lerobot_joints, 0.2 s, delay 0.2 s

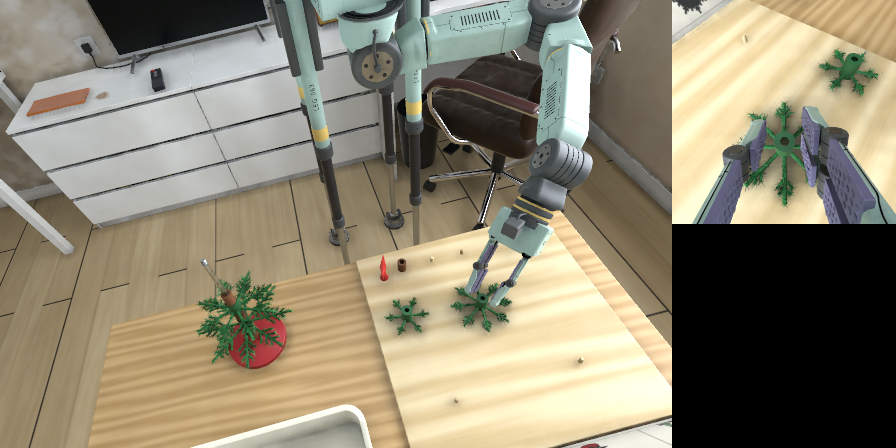R joints -80 95 101 114 61 39 42, 723 33 63, 36 -61 -70, -86 -51 0, 32. Torso joints 611. Camera 1044 -230 718, -66 5 -75, 25 96 -15
{"j1.pos": -80.1, "j2.pos": 94.7, "j3.pos": 101.2, "j4.pos": 114.1, "j5.pos": 60.9, "j6.pos": 39.5, "j7.pos": 42.1, "grip.pos": 27, "t1.pos": 610.9}

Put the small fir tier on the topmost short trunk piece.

{"j1.pos": -79.9, "j2.pos": 93.8, "j3.pos": 102.8, "j4.pos": 113.9, "j5.pos": 62.2, "j6.pos": 38.3, "j7.pos": 42.5, "grip.pos": 27, "t1.pos": 611.0}
